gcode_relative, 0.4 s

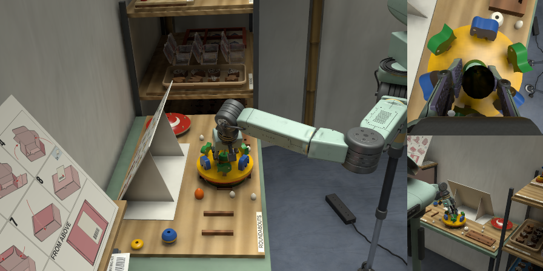R 769 -35 91, 2 -46 -89, -100 -3 0, 45. Base. Camera 935 1151 916, -7 -85 -53, -99 12 -6

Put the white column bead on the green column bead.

G91 G1 X0.0 Y0.0 Z0.0 A0.0 B0.0 C0.0 S53.8
